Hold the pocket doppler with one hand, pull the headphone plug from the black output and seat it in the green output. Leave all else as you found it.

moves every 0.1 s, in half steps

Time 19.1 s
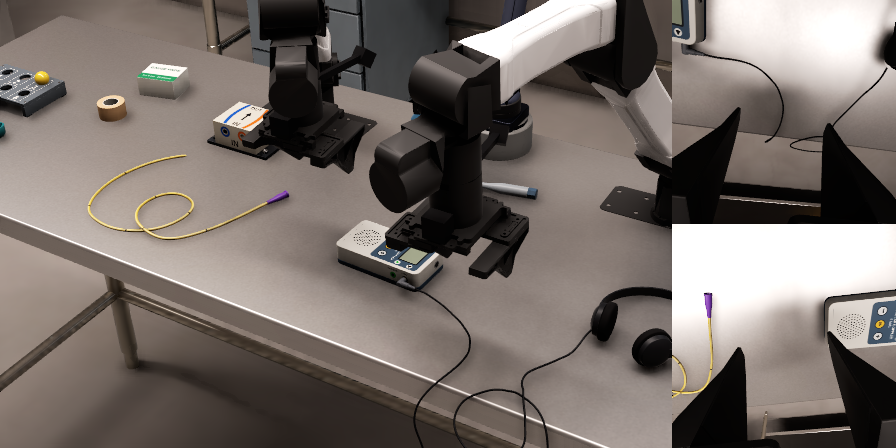C534 R488693575501600502584500446075 L531693515500600501583501444075

L500500500500500500480
R504500494494492498500 L496498504502490504500
R513498487484480495500 L488496507503476508465
R522500473474462492500 L477506517511456509500
R530502462462446492500 L466522526522436505479
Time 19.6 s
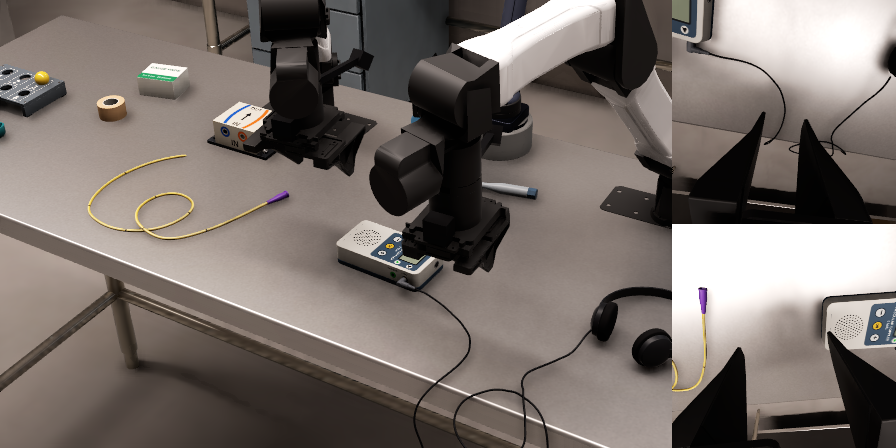C534 R489694574502600498588497452075 L530694516499600504587503451023

R537502450453432489500 L458530531528420504500
R540502440445424488500 L454532533534410500500
R536502434441420488500 L454538535540404497500
R532504430439418488500 L454540535547402491500
R528506430438418490500 L454538535551400487500
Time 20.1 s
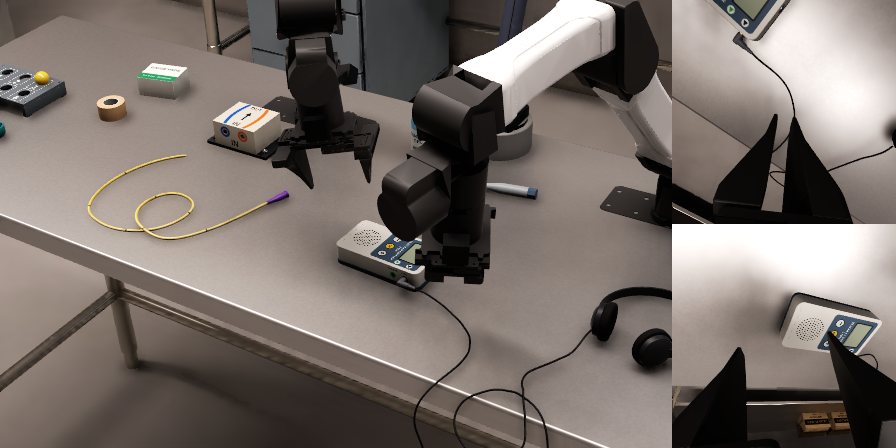C534 R494697567513596476598485492075 L524697521493598519600508496013

R524506429437418490500 L452534535553400483500
R524508429437418490500 L452524537551400485500
R526506432437418490500 L452510535547400489500
R528514436439420488500 L452504535543402493500
R526526440445422488500 L448500533536408496500
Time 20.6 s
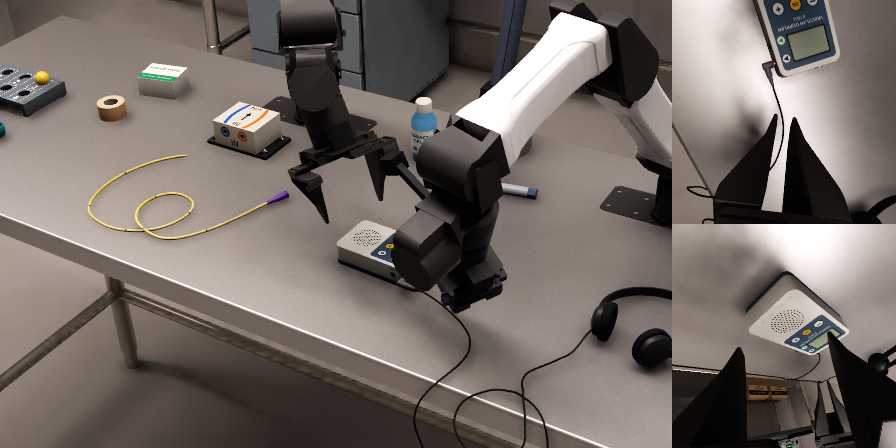C534 R498702559532586461591483538075 L519703529488590541587490547013

R523530447451430489500 L444488525526416502500
R521524453456438491500 L445482515520426505500
R520520461462448492500 L452486505516440507500
R518520471472460492500 L460490501512454507500
R513518483482472495500
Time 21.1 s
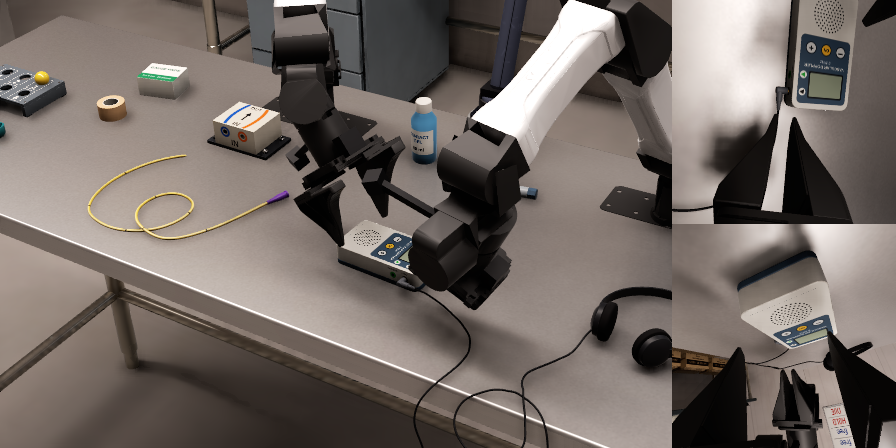C534 R500705553548575456574491566075 L514705532475586545565481574013

R507514488 L474486498503480508500
hold
hold
R502516500
R503518510504496496500 L492482505
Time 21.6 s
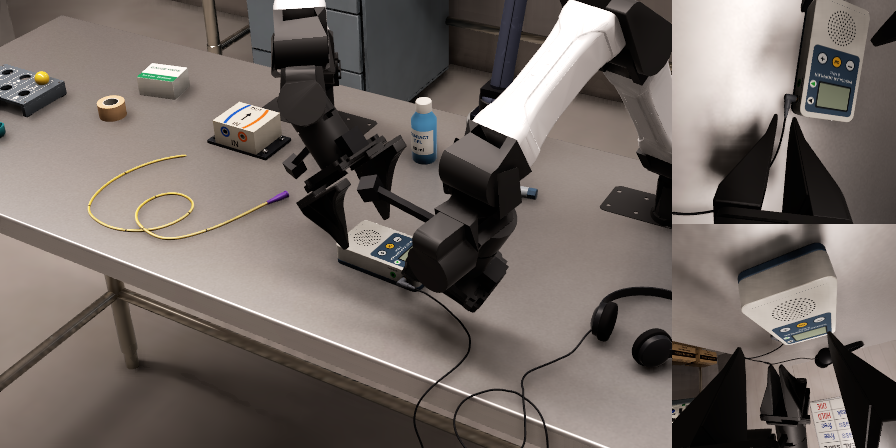C534 R501705552551573455571494570075 L512705531471585544560481577013

R507524520508496495500 L493486510
R506534532512496495500 L493490512499496508500
R505544540514498495500 L491492513
R503548544516498495500 L487492513499496510500
R503546542514496497500 L483490511497494512500
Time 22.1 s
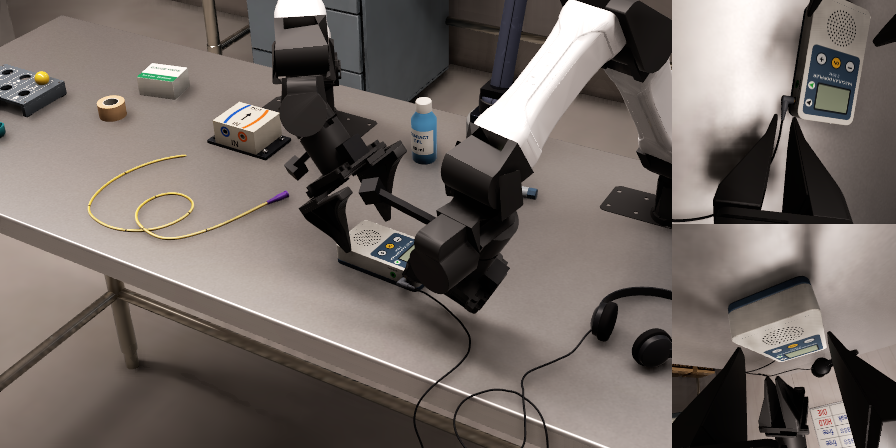C534 R502709557552575460570488570075 L512707533470585544560480578013

R502540530504486502500 L483490511
R503536522496476508500 L485490511497494512500
R505538512485470509500 L483490509497494512500
R506534500479472509500 L483492509497494512500
R506528494480478505500 L485492509499494512500
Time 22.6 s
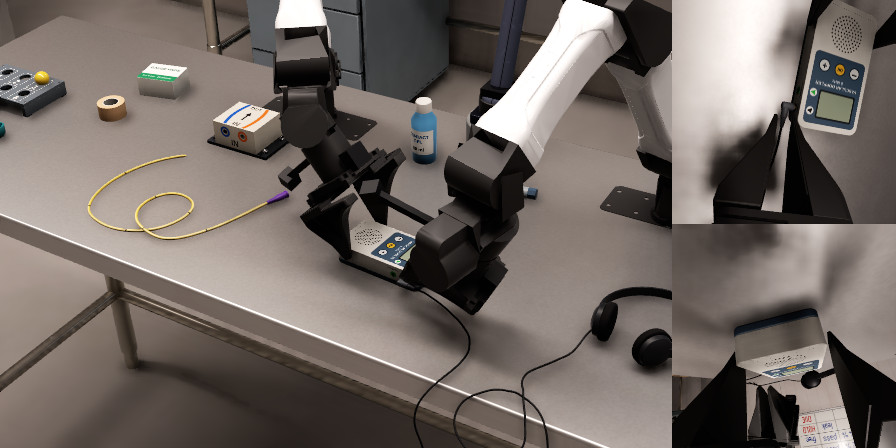C534 R501714559553576462563495577075 L511708534467584543558482580013

R506518492484484503460 L486490507
R506516496492488501460 L488486507
R506520504498492502490 L488484505497496510500
R504522506500494502490 L490482505
R504522506500494502490
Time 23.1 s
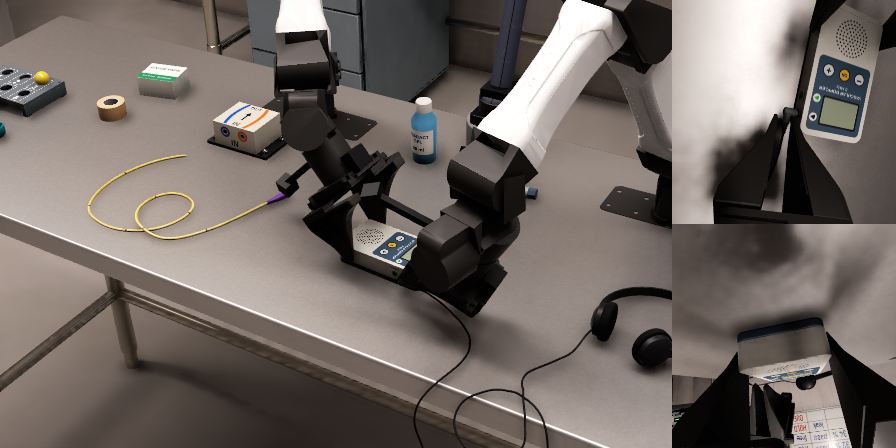C534 R502715559553575461561498579070 L510710535465584542557484581013

hold
hold
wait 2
R493528520510500505500 L502506506498504500500
R484536533519504509500 L510526507498508496500
R477552553529506512500 L511538509496510496500
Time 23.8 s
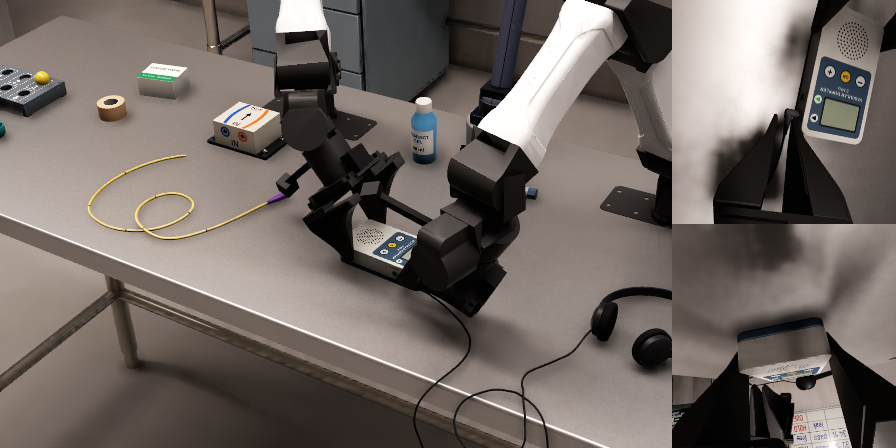C534 R501715559553576462561498579070 L510710535464584541557485580013

R469568572539506516500 L513546511496512496500
R464582590549508521500 L515552513498510494500
R461592606555508523500 L513554515
R457600618560508526500 L509546511
R454604623562508528500 L505536508
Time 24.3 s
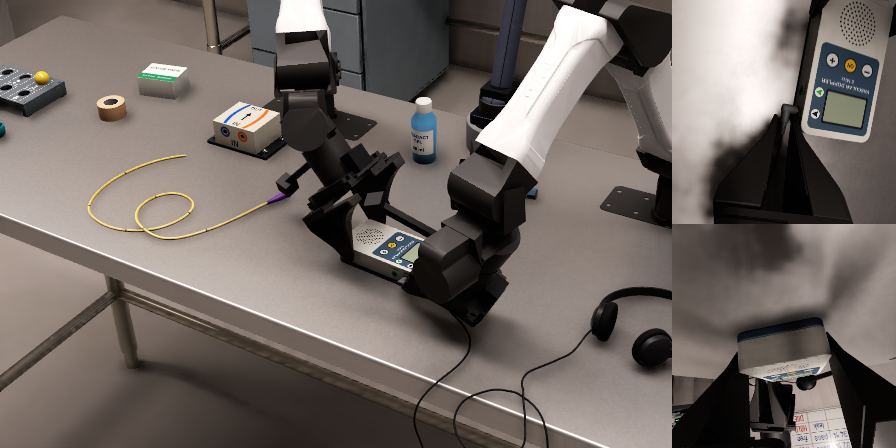C534 R501716560552577463561497579070 L512715536467584542560484579013

R454604625562508528500 L504528506
hold
hold
L504522506498504498487
hold
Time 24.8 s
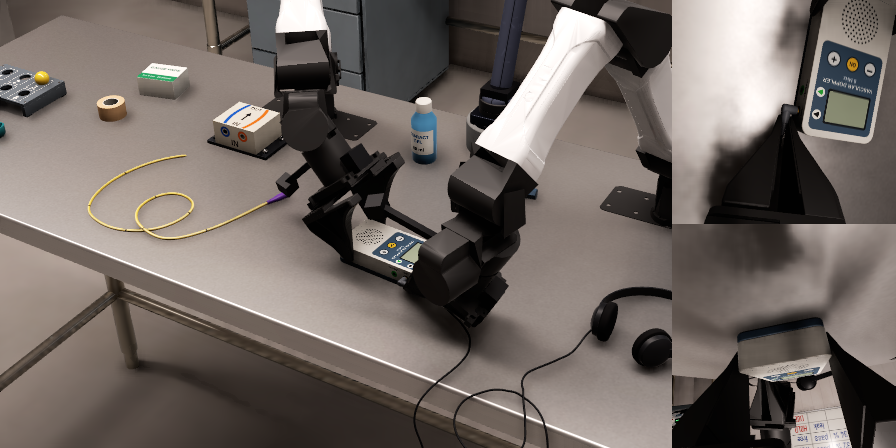C534 R501716560552577463561497579070 L512715536467584542560484579006

R454602625562508528500
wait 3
R467604644571504522500 L478502463487494509500
R482604663577500517500 L453486421475486520500
R491606680583496513500 L435474394468480530500
R498606694590494510500 L418464375460476538500
R500606698590492510500 L412450366453474543500
R496606694589494512500 L416442370451476543500
R474604661577502519500 L452466431477492521500
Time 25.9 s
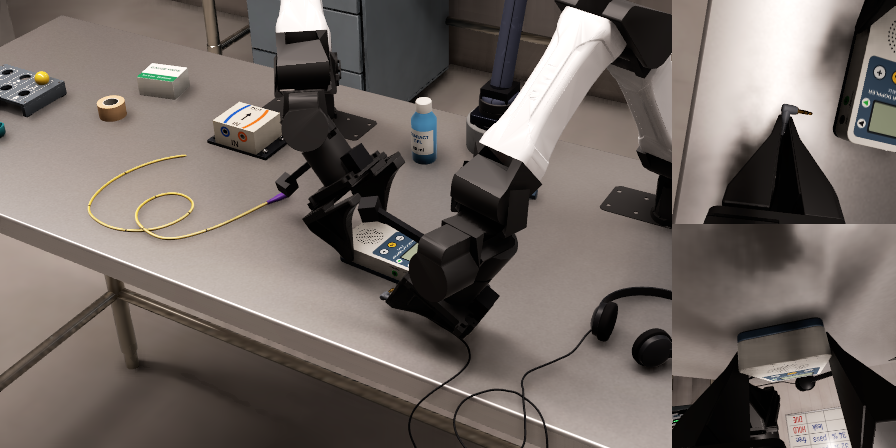C534 R502716560553577464560496580070 L505712524453584528554502584006

R452602627564510526500 L507500520513512487500
R448602619562512528500 L530516562530518474500
R448600619562512528500 L536524560
L531526550523512479500
L520516533517508487500
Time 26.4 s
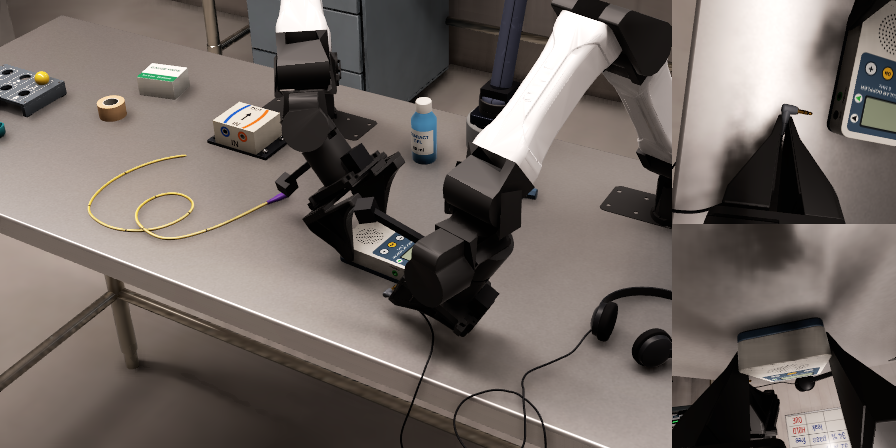C534 R501716560552577464561497580070 L507713528462585536558491581006

hold
hold
hold
hold
L496504508
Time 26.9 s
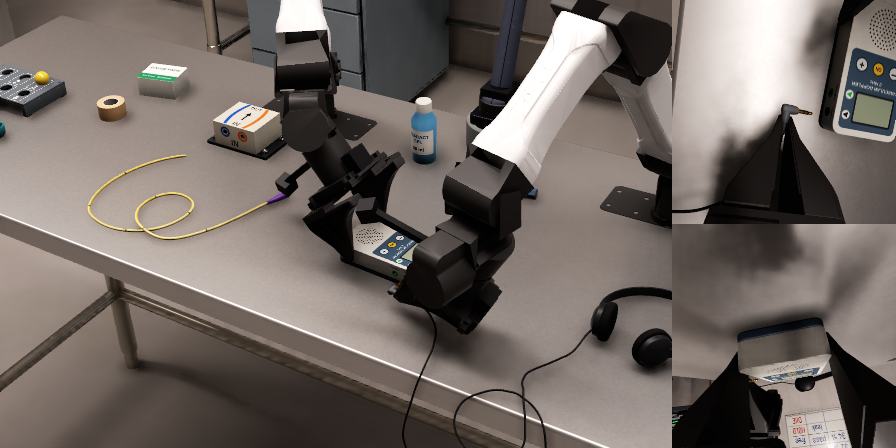C534 R501716560552577464560497580070 L508713530464585538558488580006

hold
hold
hold
L491510515504500500500
L489514523506498500500
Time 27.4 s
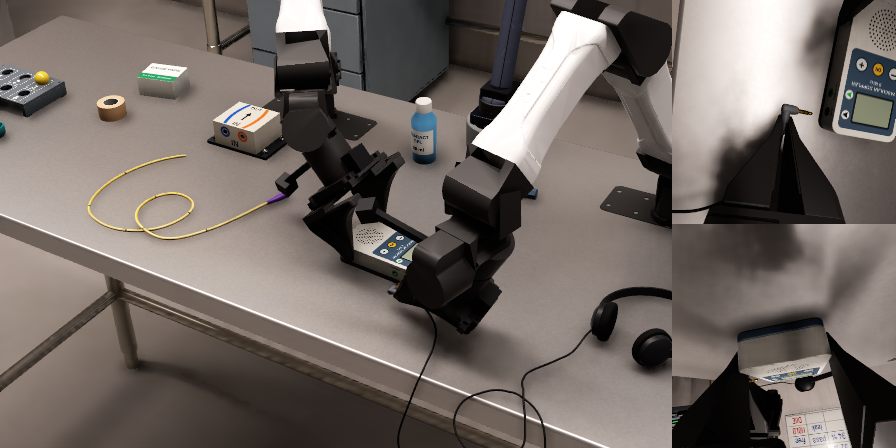C534 R501716560552577464560497580070 L508713530464585538559488580006

L484516533
L483520541508498499500
L488514539510498497500
L492508536512498495500
L496506526
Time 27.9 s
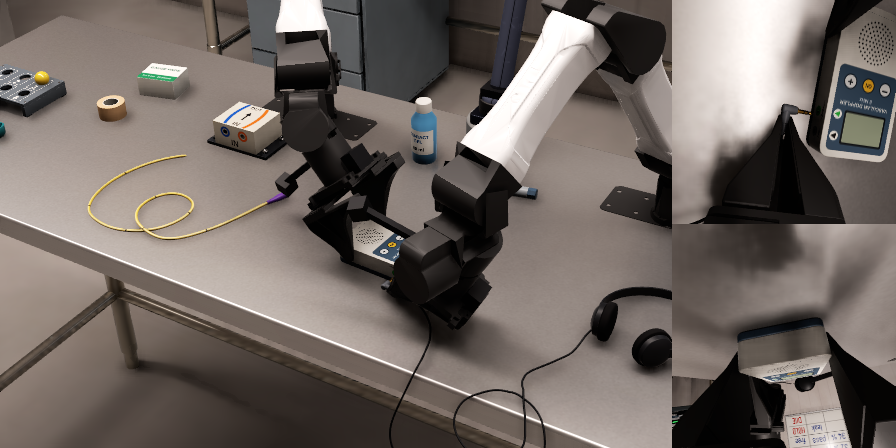C534 R501716560552577464560497580070 L506715535466585541559485580006

L501506520510496495500
hold
L503506516
L503506516508498497500
hold
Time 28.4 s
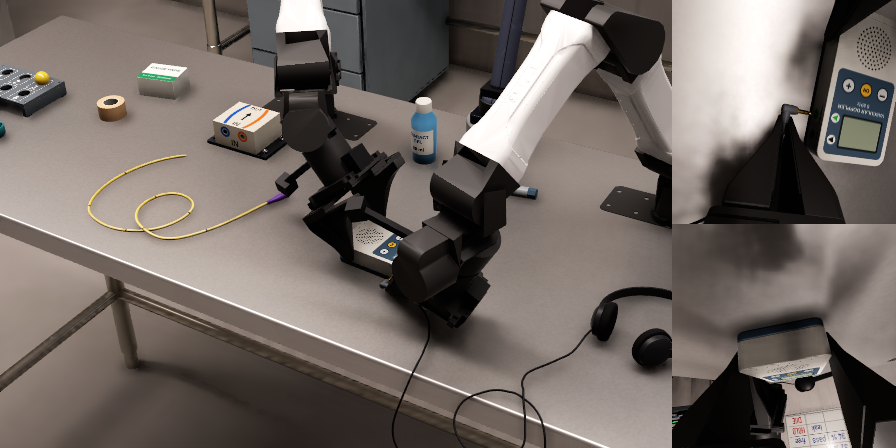C534 R501716560552577464560497580070 L506715536466584542558484580006

hold
hold
hold
hold
hold
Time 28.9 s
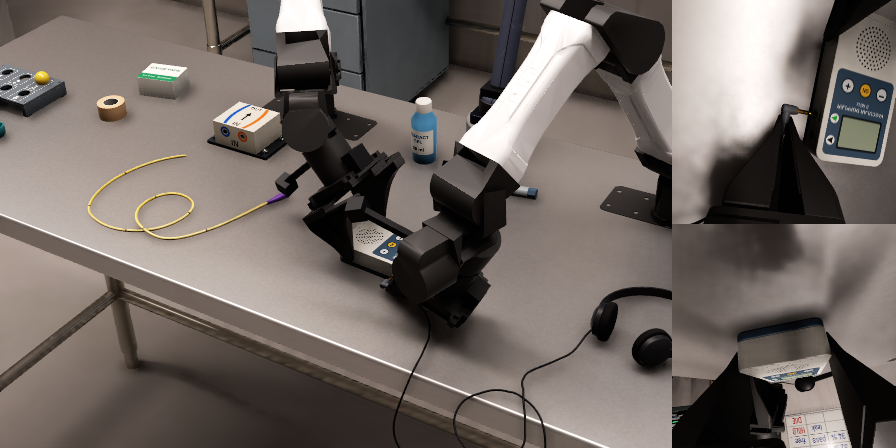C534 R501716560552577464560497580070 L506715536466584542557483580006

L501500510
L499496508506500500500
L501496508508500501500
L503496510508500499500
L507498514510500497500
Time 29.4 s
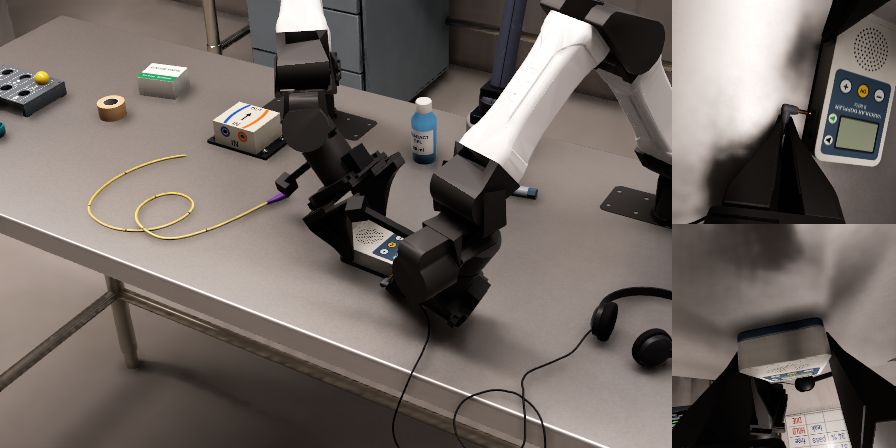C534 R501716560552577464560497580070 L506715536466584543557483580006

L513500521510502495500
L522502531510506493500
L530504540510508493500
L531504542
L530504540508508493500
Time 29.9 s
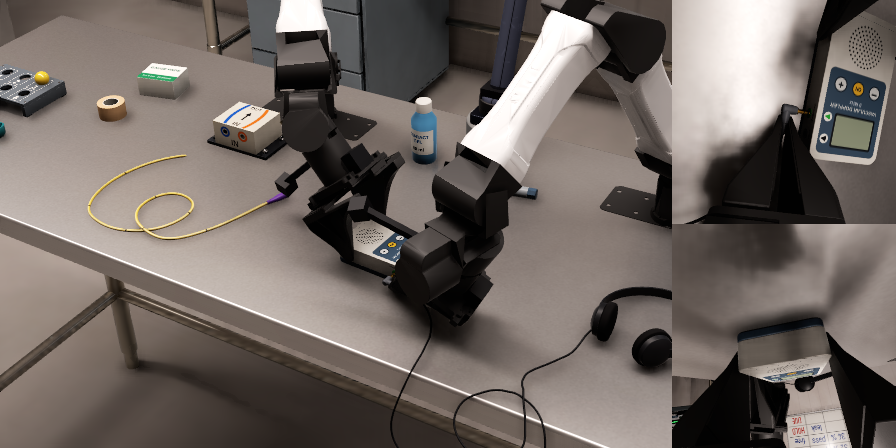C534 R501716560552577464560497580070 L507715538467583544558481580006

hold
hold
hold
hold
hold
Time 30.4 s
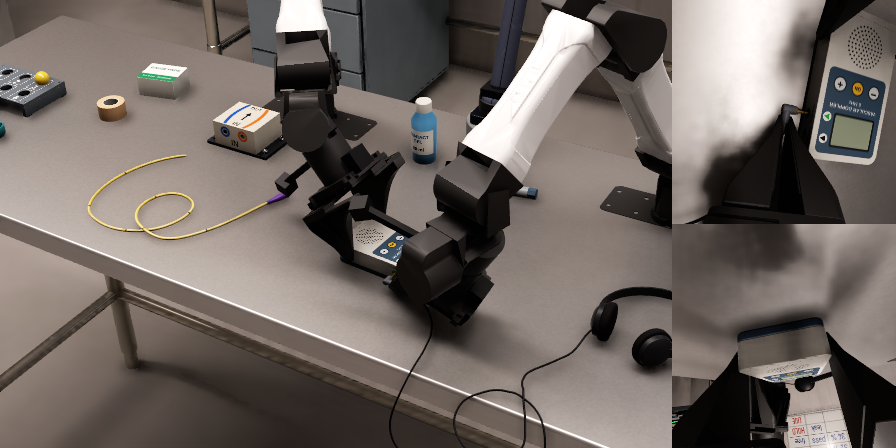C534 R501716560552577464560497580070 L507715538466583544558481580006

R431594582546522535500 L541502555511514487500
R403588544531530544500 L557500578515520481500
R375576506517542553500 L585496614528526470500
R347562474502552562500 L611492647545530459500
R328552455494558568500 L626492660551532451500
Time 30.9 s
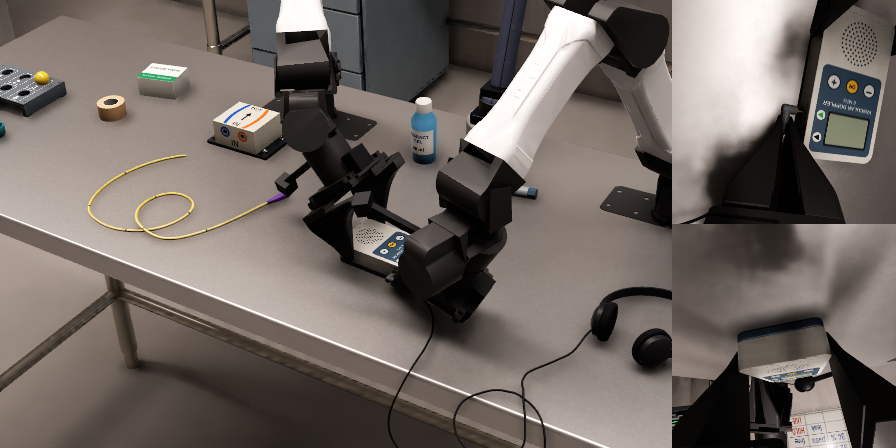C534 R500716559551577462561498579070 L508715540467584544559482579006

R314542438485564571500 L638492669555534447500
R308538432483566573500 L638492667556536445500
R304534430481568573500 L644492669556536443500
R304534428
hold
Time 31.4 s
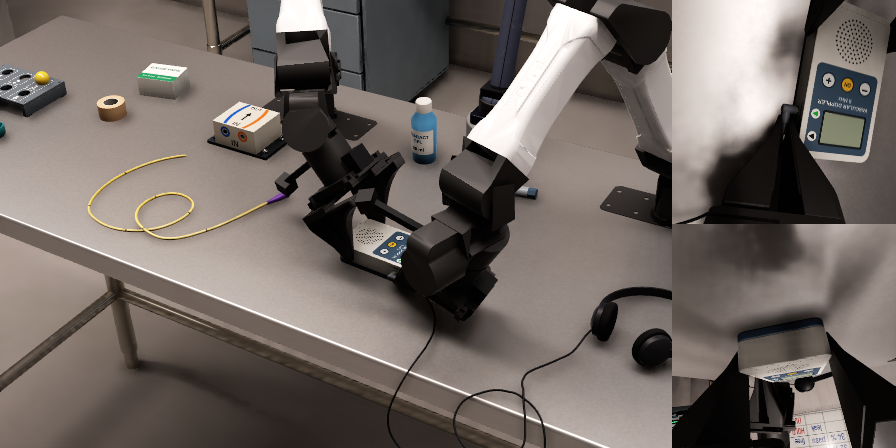C534 R499716559550578462562499579070 L510715541467583544560482578006

R306534430 L640488665556536443500
hold
R314534436484564569500 L634490657554534445500
R358538465494550556500 L601492615541526458500
R406544500508534539500 L564496566526516476500
R450548531519520523500 L528496526511508489500
R483550553527508510500 L502498496500500500500
R496536538520504505500 L495498492498500502500
R499518518510502501500 L495498492498500502510
R496510504504502502500 L494496494500500502507
R490504495500504504510 L496492496
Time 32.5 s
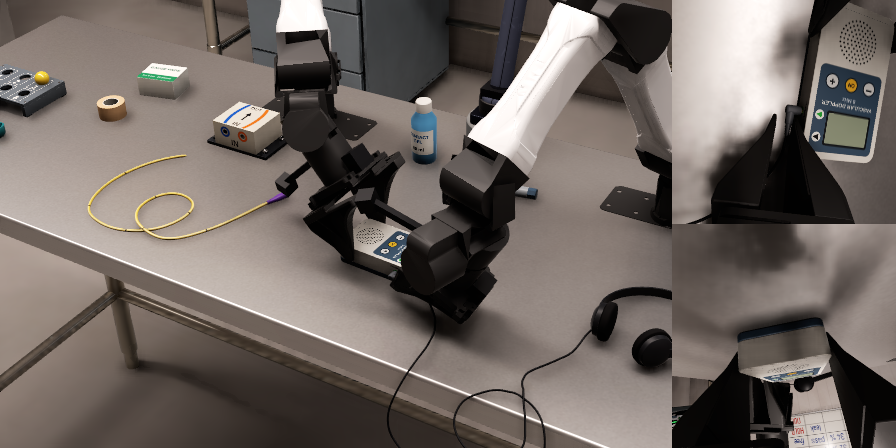C534 R501715559552577463560498580070 L509715539465584542559485579013

R488502493500504504500 L494474496500502502500
R486496495 L491454491498502504500
R484472499498502502500 L493434488
R476442506496500502500 L499416482498502504517
R465408514494500502500 L508406474
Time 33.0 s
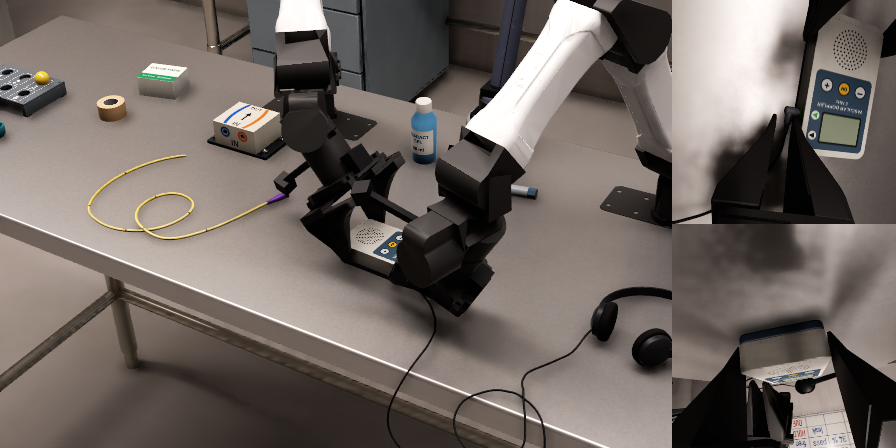C534 R500715560552577463561497579075 L508710537465584542559485579026

R457376519 L518402467500502502519
R456370523 L526410464500502500500
R462388532 L530424470502502498500
R476430537 L527446484
R490466535
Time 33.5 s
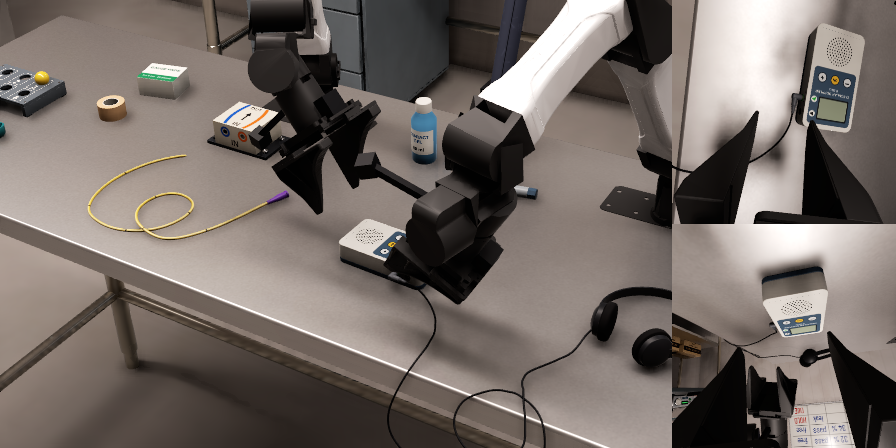C534 R491696561550575457562504578075 L510698530464584541559486580045

hold
hold
hold
hold
L500484498
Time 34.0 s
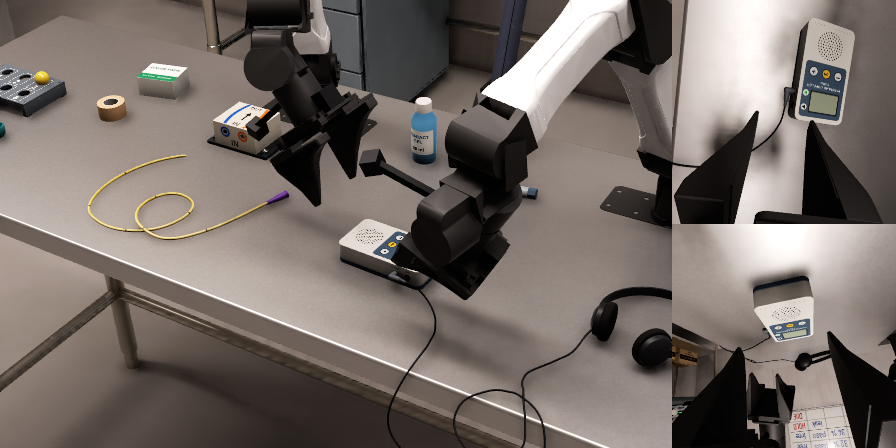C534 R491696565550577461561500579075 L512697531467584543559483579045

hold
hold
hold
hold
hold
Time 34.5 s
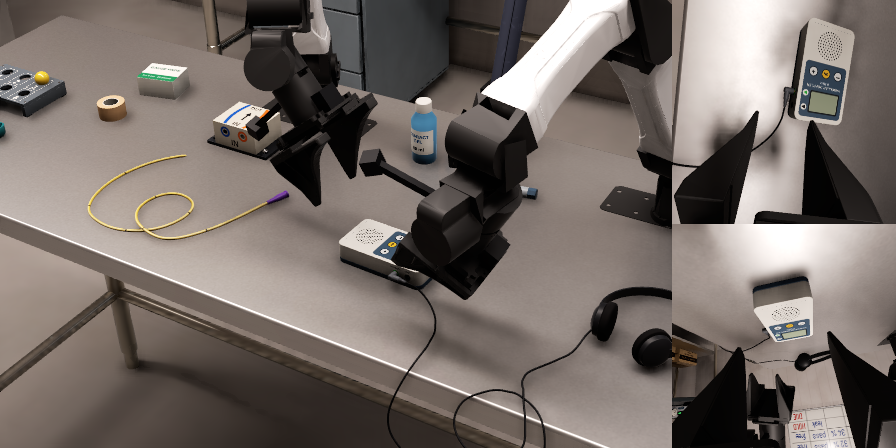C534 R491696565550577461561500579075 L512697531467584543559483579045

hold
hold
hold
hold
hold
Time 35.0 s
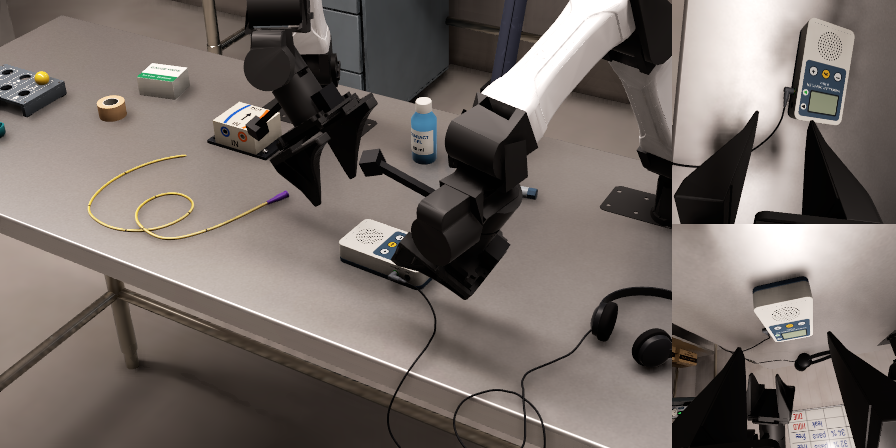C534 R491696565550577461561500579075 L512697531467584543559483579045

done
